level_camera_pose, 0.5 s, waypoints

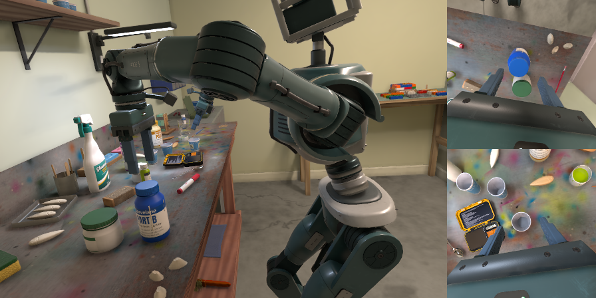R -156 268 1294, -47 88 5, 10 -1 100, 75. L -203 196 600, 0 100 -1, -17 -1 -99, 72. Base. Camera 392, -3 29 96, 100 10 0
R461567573453588505510499600075 L449549400500600499483499401072 B500500500

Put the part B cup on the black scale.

R460574573453588505510499600072
